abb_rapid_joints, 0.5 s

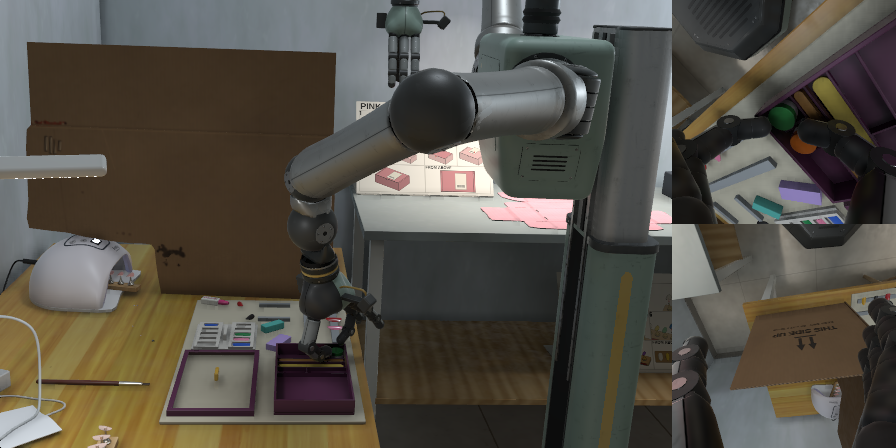R joints 10 135 42 138 -72 65 75, 279 -250 433, 0 0 -100, 0 100 0, 126, tips 0 -75 145, 23 74 147, 0 74 147, -23 74 147. L joints 97 56 -123 115 -59 7 16, 395 248 26, -17 -21 -96, 62 73 -27, 19, tips 0 20 129, 23 -91 137, 0 -17 130, -23 -91 137. Torso joints 680. Base. Camera 385 1426 565, 1 -96 -27, -100 -2 3
T_ROB_R: MoveAbsJ [9.6,135.3,42.5,138.3,-72.0,65.2,74.8], vmax, fine, tool0;
T_ROB_R: g_MoveTo 126.1;
T_ROB_R: Set_thumb [0.0,-75.3,145.1];
T_ROB_R: Set_index [23.0,73.6,146.7];
T_ROB_R: Set_middle [0.0,73.6,146.7];
T_ROB_R: Set_ring [-23.0,73.6,146.7];
T_ROB_L: MoveAbsJ [97.0,56.1,-122.7,115.3,-59.1,7.5,16.0], vmax, fine, tool0;
T_ROB_L: g_MoveTo 19.4;
T_ROB_L: Set_thumb [0.0,19.7,128.7];
T_ROB_L: Set_index [23.0,-91.5,137.2];
T_ROB_L: Set_middle [0.0,-17.4,130.2];
T_ROB_L: Set_ring [-23.0,-91.5,137.4];
Set_torso [680.0];
Set_base [0.0,0.0,0.0];

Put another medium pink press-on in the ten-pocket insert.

T_ROB_L: MoveAbsJ [98.8,56.9,-121.8,116.7,-60.9,8.6,16.9], vmax, fine, tool0;
T_ROB_L: g_MoveTo 21.8;
T_ROB_L: Set_thumb [0.0,20.4,128.6];
T_ROB_L: Set_index [23.0,-97.0,133.2];
T_ROB_L: Set_middle [0.0,-19.4,131.1];
T_ROB_L: Set_ring [-23.0,-97.1,133.3];
Set_base [-0.1,0.1,0.0];
